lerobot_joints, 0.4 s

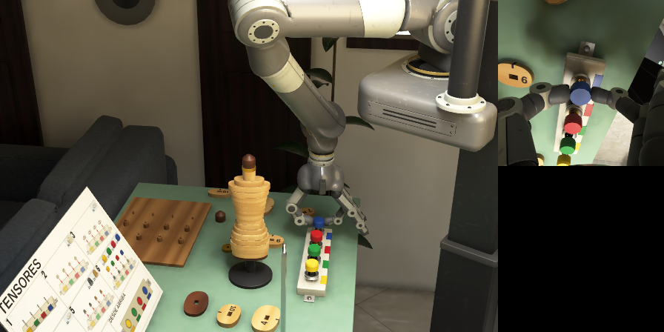R joints -56 79 -28 137 124 50 34, 296 65 54, 0 0 -100, -79 -61 -1, 24, tips 0 -25 157, 30 111 168, 0 22 159, -30 109 169. Torso joints 972. Base. Camera -520 1336 981, 56 -69 -45, -78 -63 -1
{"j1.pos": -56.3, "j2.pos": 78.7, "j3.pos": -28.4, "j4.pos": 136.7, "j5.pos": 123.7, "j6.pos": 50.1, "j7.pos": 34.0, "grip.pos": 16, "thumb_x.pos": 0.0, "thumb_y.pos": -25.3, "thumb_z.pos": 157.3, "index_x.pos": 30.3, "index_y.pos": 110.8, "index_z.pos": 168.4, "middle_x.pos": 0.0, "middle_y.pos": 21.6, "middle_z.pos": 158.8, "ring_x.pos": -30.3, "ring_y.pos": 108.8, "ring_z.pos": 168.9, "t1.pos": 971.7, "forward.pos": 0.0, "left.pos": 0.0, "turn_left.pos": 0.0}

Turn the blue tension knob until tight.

{"j1.pos": -42.7, "j2.pos": 72.7, "j3.pos": -19.8, "j4.pos": 136.6, "j5.pos": 134.0, "j6.pos": 39.4, "j7.pos": 70.3, "grip.pos": 6, "thumb_x.pos": 0.0, "thumb_y.pos": -19.7, "thumb_z.pos": 155.4, "index_x.pos": 30.3, "index_y.pos": 107.9, "index_z.pos": 170.0, "middle_x.pos": 0.0, "middle_y.pos": 15.5, "middle_z.pos": 156.6, "ring_x.pos": -30.3, "ring_y.pos": 98.8, "ring_z.pos": 175.0, "t1.pos": 971.7, "forward.pos": -0.2, "left.pos": 0.1, "turn_left.pos": 0.0}
